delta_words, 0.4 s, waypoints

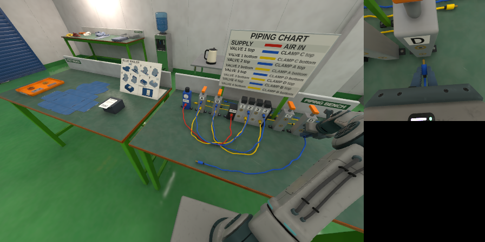R 723 550 463, 15 90 40, 93 0 -37, 13. Base. Camera 607, 0 68 73, 100 0 0

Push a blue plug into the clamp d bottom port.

R right 3 up 3 away 10 close 13 B500500500
